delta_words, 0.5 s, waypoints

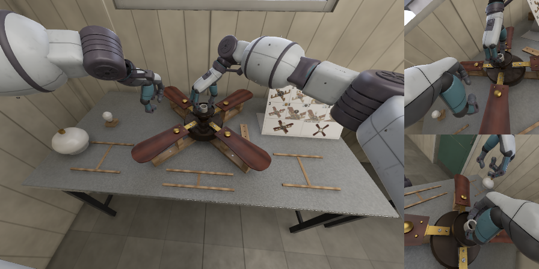R 11 425 563, 1 100 -1, -96 0 -29, 26, tips 23 36 152, 34 82 154, 9 83 154. L -177 345 458, 0 100 0, -19 0 -98, 16, tips 24 -32 133, 26 -83 135, 9 -54 93. Base. Camera 620, 0 75 67, 100 0 0

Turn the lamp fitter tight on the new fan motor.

R left 3 near 2 cw 44 tipleft 1 close 15t502526491i498487497m500483494 L right 0 tipaway 0 close 1t500500500i500501500m500500500 B500500500
